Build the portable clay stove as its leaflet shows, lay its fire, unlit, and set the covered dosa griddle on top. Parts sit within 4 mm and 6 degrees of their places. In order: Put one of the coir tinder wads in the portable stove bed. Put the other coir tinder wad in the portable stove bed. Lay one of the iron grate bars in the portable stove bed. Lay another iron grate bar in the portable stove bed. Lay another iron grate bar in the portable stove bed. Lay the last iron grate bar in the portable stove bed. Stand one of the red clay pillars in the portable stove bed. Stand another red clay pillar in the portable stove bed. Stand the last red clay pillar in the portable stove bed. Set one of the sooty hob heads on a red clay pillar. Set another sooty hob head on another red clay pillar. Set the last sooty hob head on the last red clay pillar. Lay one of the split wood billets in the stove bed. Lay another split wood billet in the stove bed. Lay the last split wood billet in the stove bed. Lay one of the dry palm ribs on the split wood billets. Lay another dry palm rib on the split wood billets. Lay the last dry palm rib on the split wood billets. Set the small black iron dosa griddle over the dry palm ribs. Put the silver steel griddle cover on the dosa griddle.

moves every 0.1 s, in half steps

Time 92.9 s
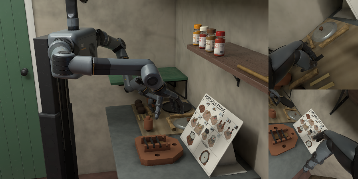C517 R531629570500600500580500560096t517487622i529606623m506607625r482607621e425568557 L525688730501600500401501486005t517464623i524443624m506443625r487458557e467593795

L504422428
L504438411502500496500
L506454399501500494500
L507470393500500493500e538560442
L506482391502500492500e541564428
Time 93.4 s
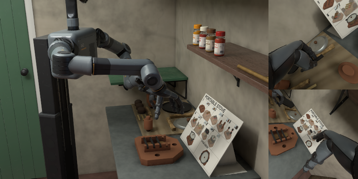C517 R531629570500600500580500560096t517487622i529606623m506607625r482607621e425568557 L527675704507600501401507486005t517464623i524443624m506443625r486458557e475600786

L505492390502500492500e539564417
L505498387501500490500e536560408
L505502387501500490500e530554402
L505504390501500490500e525546398
L505506390501500490500e522536395
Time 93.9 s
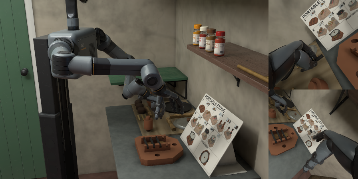C517 R531629570500600500580500560096t517487622i529606623m506607625r482607621e425568557 L530675674515599502402516486005t517464623i524443624m506443625r486458557e484616761

L505508390501500490500e517528391
L505508390501500490500e509522389
L504508388502502492500e504514388
L505508390502502492500e499506388
L505508394500500493500e493498390
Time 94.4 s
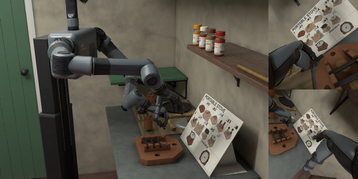C517 R531629570500600500580500560096t517487622i529606623m506607625r482607621e425568557 L531677646523597504404523487005t517464623i524443624m506443625r486458557e487621730

L505508404498500494500e487494399
L504508414498500494500e481490408
L503514431500500496500e479490423
L502522451e478492440
L501526473
